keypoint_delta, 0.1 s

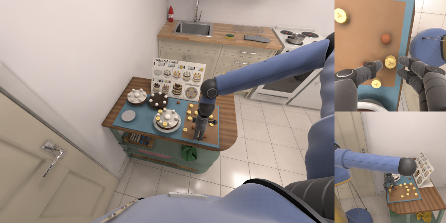R 192 750 419, 1 100 0, -20 0 -98, 33, tips 0 -29 177, 15 27 179, -15 27 178. Base. Head -8 51. Camera 1636, 0 78 63, 100 0 0

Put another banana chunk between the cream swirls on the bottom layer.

R501515500501501507498501494t500496500i500504500m500504500 B500500500
